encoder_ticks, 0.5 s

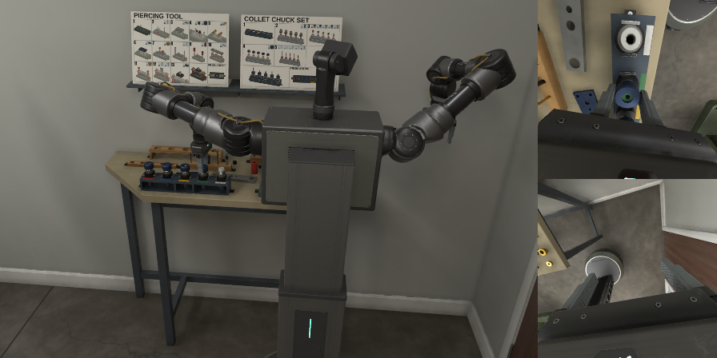R joints -32 131 31 111 -69 28 138, 452 -443 289, 0 0 -100, 0 -100 0, 110. L joints 110 62 -127 105 -69 4 -150, 456 476 106, 0 0 -100, -98 17 0, 41. Torso joints 836. Base. Camera -1379 35 1032, 88 8 -46, 10 -100 1
1680,3538,2398,3310,1267,2367,3624,110,3300,2757,603,3239,1260,2095,342,41,836,0,0,2048

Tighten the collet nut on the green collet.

1680,3538,2398,3311,1267,2366,3624,110,3300,2757,602,3239,1261,2096,328,54,836,0,0,2048
